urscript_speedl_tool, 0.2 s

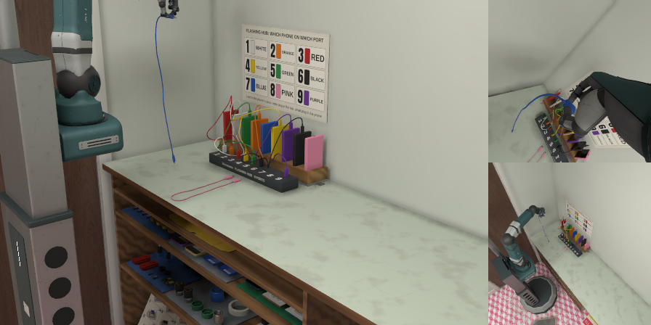R -252 183 2084, 2 100 3, 42 -3 91, 5, tips 18 33 106, 18 60 108, 6 45 63. Base. Camera 732, 0 32 95, 100 1 0

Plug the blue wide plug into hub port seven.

speedl(in_tool([0.001, -0.004, -0.009, 0.00, 0.00, 0.00]), a=5)
rq_move(255)
set_thumb([0.000, 0.000, 0.000])
set_index([0.000, 0.000, 0.000])
set_middle([0.000, 0.000, 0.000])
set_base([0.000, 0.000, 0.00])
